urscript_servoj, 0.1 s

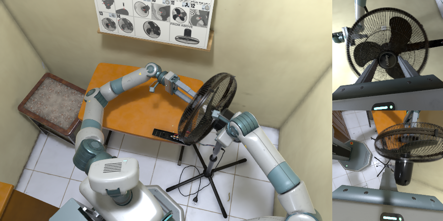R joints 127 39 -92 112 -56 81 -18, 489 -92 1119, 9 29 -95, 99 6 11, 0. L joints 42 46 -32 103 -46 56 28, 594 126 988, 6 -100 -1, 0 1 -100, 77. Torso joints 572. Base. Camera 39 -265 2259, 30 32 -90, 69 -73 -3
servoj([2.2154, 0.6745, -1.6029, 1.9599, -0.9795, 1.4083, -0.3211]) # right
rq_move(255) # right
servoj([0.7355, 0.8053, -0.5590, 1.7910, -0.7974, 0.9829, 0.4873]) # left
rq_move(102) # left
set_torso([0.572])
set_base([0.000, 0.000, 0.0000])

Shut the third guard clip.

servoj([2.2604, 0.6526, -1.5667, 2.1285, -0.9800, 1.2732, -0.1439]) # right
servoj([0.7414, 0.8045, -0.5653, 1.7916, -0.8044, 0.9831, 0.4916]) # left
rq_move(122) # left
set_base([0.000, 0.000, -0.0006])
